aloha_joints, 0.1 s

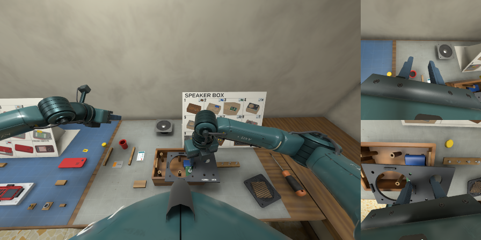R joints 61 29 -76 116 -112 100 67, 356 -71 119, -1 0 -100, 26 -96 -1, 46. L joints 79 77 -88 120 -124 47 43, 510 296 217, 68 -18 -71, -24 -97 1, 40. Torso joints 439. Base. Head 0 43. Camera 112 0 570, 73 0 -68, 0 -100 0
[1.387, 1.337, -1.529, 2.099, -2.162, 0.824, 0.742, 0.36, 1.068, 0.508, -1.320, 2.027, -1.956, 1.746, 1.164, 0.42, 0.439, 0.000, 0.000, 0.000, 0.001, 0.751]

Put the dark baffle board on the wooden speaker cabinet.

[1.387, 1.337, -1.530, 2.096, -2.159, 0.821, 0.739, 0.36, 1.079, 0.455, -1.325, 1.966, -1.959, 1.745, 1.156, 0.33, 0.439, 0.000, 0.000, 0.000, 0.001, 0.751]
